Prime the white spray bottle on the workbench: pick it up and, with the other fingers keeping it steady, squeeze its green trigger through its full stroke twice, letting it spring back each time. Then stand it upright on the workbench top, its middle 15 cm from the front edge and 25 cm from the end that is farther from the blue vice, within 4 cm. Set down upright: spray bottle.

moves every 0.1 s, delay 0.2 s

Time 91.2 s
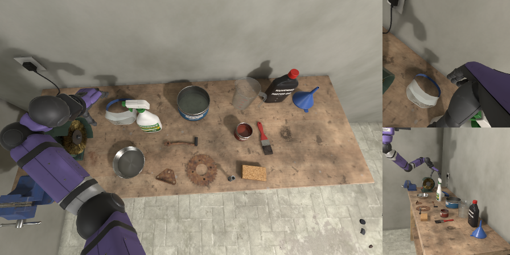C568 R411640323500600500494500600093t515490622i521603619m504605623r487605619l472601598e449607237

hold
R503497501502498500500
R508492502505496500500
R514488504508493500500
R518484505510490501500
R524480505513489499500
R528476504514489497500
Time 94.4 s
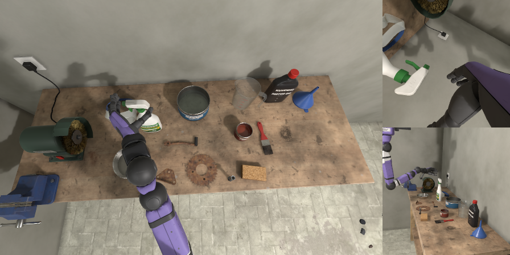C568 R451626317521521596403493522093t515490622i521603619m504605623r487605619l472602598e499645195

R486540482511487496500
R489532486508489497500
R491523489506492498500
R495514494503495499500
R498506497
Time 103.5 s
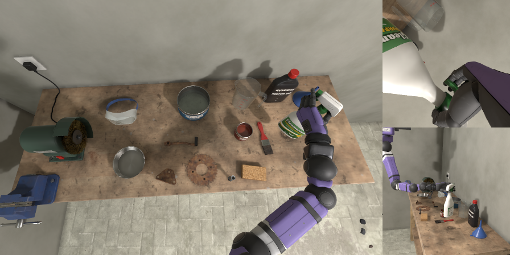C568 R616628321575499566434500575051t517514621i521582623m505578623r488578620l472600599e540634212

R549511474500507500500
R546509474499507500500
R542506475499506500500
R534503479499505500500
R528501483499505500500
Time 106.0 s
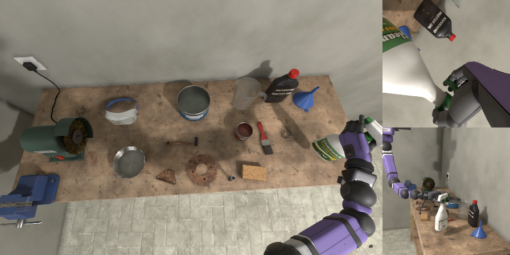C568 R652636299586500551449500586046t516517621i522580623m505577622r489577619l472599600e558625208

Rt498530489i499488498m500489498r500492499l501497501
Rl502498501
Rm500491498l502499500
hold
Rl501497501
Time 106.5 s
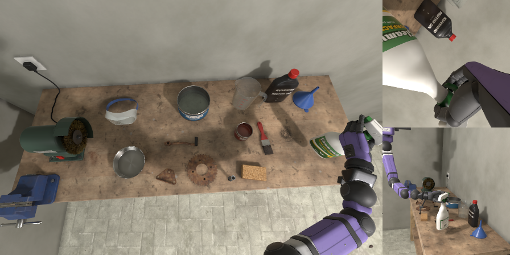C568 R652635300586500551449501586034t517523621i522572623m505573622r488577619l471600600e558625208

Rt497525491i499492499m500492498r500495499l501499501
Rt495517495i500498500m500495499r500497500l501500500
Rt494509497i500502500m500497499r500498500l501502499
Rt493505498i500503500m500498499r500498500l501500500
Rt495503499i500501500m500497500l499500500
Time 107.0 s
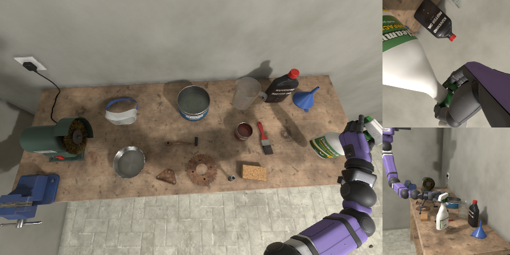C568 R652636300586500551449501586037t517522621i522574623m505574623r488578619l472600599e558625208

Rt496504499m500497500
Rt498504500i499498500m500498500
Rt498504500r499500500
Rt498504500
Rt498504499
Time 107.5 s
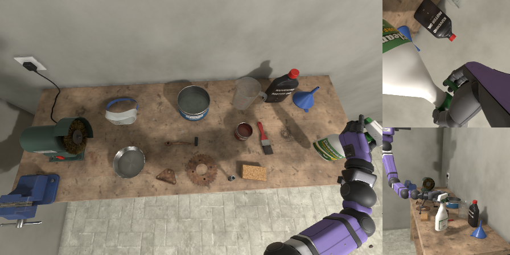C568 R652636300586500551449500586049t516514622i522581623m504576623r489575619l471600599e558625208

Rt497503499i500497500m500499500
hold
hold
Rt497512498i499494500m500497499r499500500
Rt498526494i499488500m500494499r499499500l500499500
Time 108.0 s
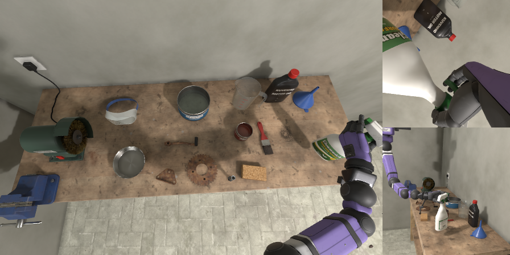C568 R652636300586500551449500586049t517514622i522581623m504576623r489575619l471600599e558625208

Rt500538488i499481498m500491498r499497500l500499501
Rt500537487i499480498m500490498r500496499
Ri499484497m500489497r500493499
Rt498528489i499488498r500491498l501499501
Rl501498501
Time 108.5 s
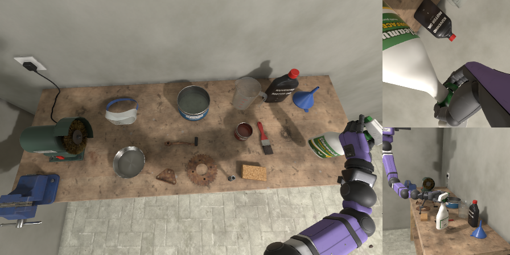C568 R652636300586500552448500586033t518524621i521573623m504573623r488577619l471600599e558625208

hold
hold
Rt497526491i500491499m501492498r501496500
Rt495517495i500496500m500495499r500497500l501499500
Rt494509497i500499500m500497499r500498500
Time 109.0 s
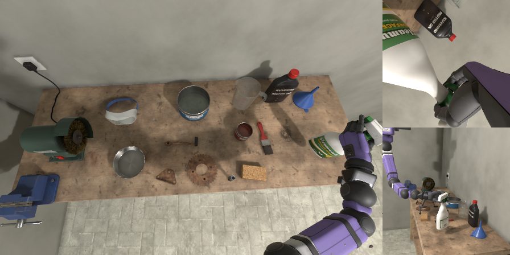C568 R652636300586500551449501586033t518524621i521572623m504572622r488576619l472600600e558625208

Rt493505499i500501500m500498500r500498500l500501499
Rt494503499i500501500m500498500l500502499
Rt496504499i500499500m500498500
Rt498504499i499498500m500498499
Rt498504500
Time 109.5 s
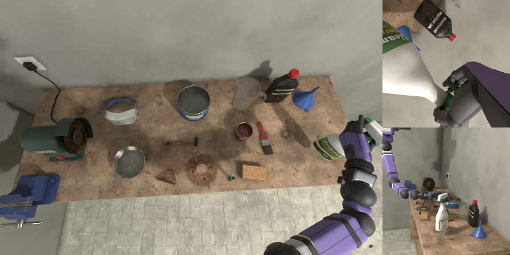C568 R652636300586500551449501586045t515517622i522580623m504575623r488575619l472601599e558625208

Rt498504500m500499500
Rt498504500r499500500
Rt498504499i500497500
hold
Rt497503499
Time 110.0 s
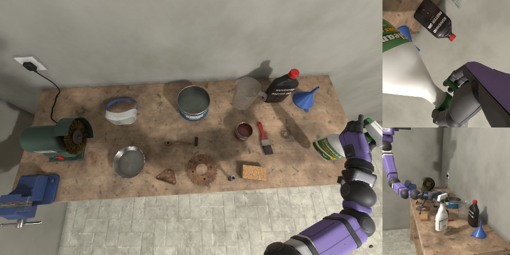C568 R652636300586500551449500586049t517514622i521581623m504575623r488574619l472601598e558625208

hold
R501499500t497504500
R501505500500499500500
R500513500
R500522500t496505499
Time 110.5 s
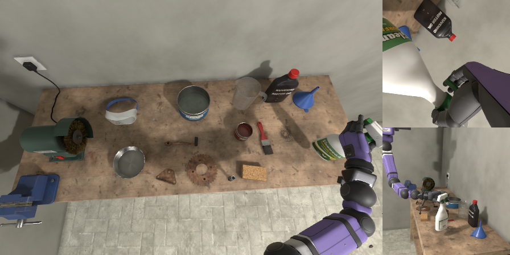C568 R652636299586500552448500586049t517514622i522581623m504575623r488574619l472601598e558625208

R500526500
R501524500
R501519500
R501513501
R501509501
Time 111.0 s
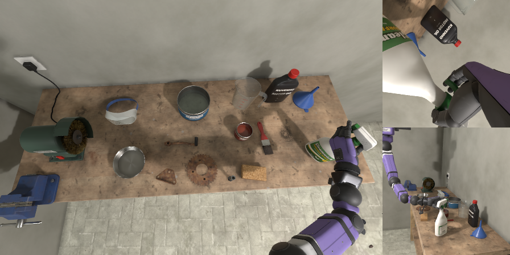C568 R652648299585500552448500585048t517514622i522581623m504575623r488574619l472601598e560623208

R501506501
R501504501
R501505500
R500506499
hold
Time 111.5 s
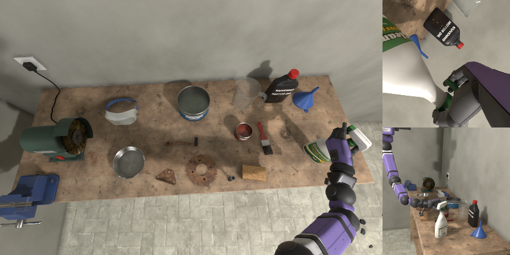C568 R652651300585499552448500585048t515515622i521581623m504575623r488575619l472601598e563620209

hold
hold
R500506499500500500500t501502500i500498500m500499500
Rt500499500i500499500m500499500
R500506498t500498500i500502500m500501500r500502500
R499505498t500497500i500503500m500503500r500503500
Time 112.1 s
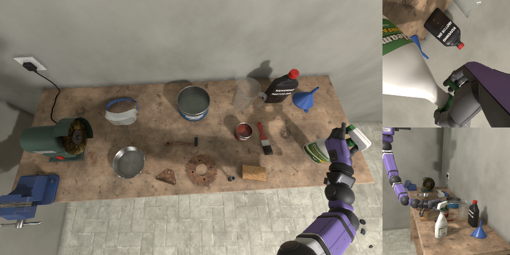C568 R652652300585499552448500585049t513515622i521581623m503577624r487575620l472601598e564619210

Rt500496500i500504500m500504500r500505500
Rt501492500i500507499m500511499r500511500
R499501499t501484501i500514498m501520499r500521500
R499501499t502481500i500520495m501528497r500524499
R498500498i500514496m501517499r500514500
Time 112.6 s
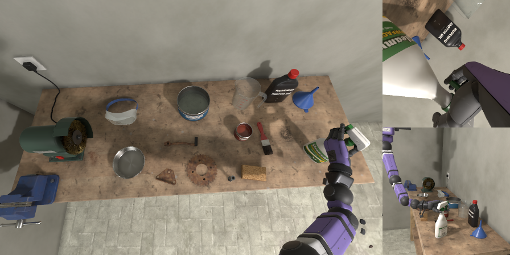C568 R652654299585499552448500585065t513508622i521589622m503587623r487585620l472601598e565618210

R497500498i500505498m500505500l499500500
R494501496t500497500r500502500
R492501495
R486500491
R480500488
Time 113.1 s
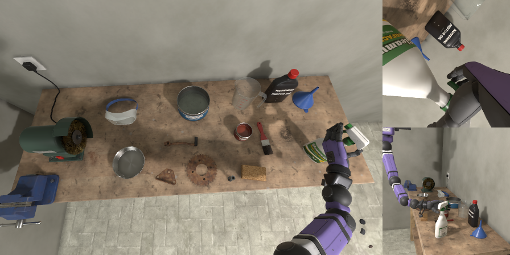C568 R650654298585499552448500585093t515490622i521604619m504606623r487605620l471602598e562621209

R472500483
R467497480
R463491477
R463486477
R468484481
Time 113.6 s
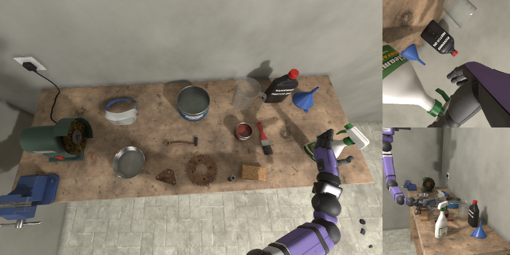C568 R638653290585500552448500585093t515490622i521604619m504606623r487606619l471602598e546633201

R476485486
R488490493
R496496498
hold
hold
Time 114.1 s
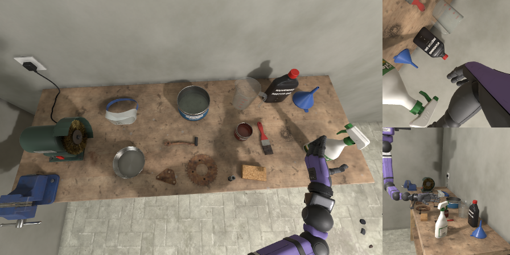C568 R626647283585500552448500585093t515490622i521604619m504606623r487606619l471602598e530641194

hold
hold
R500501500
hold
hold
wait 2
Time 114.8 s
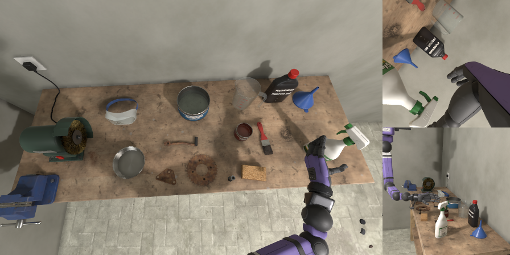C568 R626647283585499552448500585093t515490622i521604619m504606623r487606619l471602598e530641194

hold
hold
hold
hold
hold
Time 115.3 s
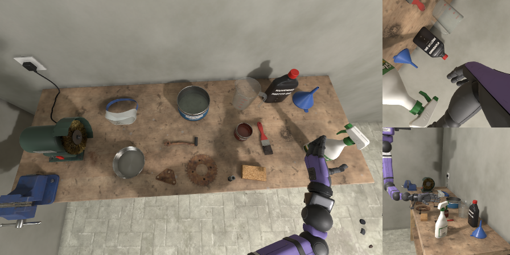C568 R626647283585499552448500585093t515490622i521604619m504606623r487606619l471602598e530641194

hold
hold
hold
hold
hold
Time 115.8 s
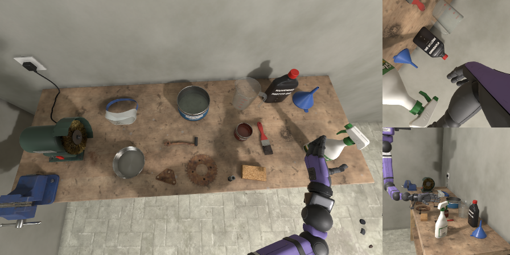C568 R626647283585499552448500585093t515490622i521604619m504606623r487606619l471602598e530641194

done
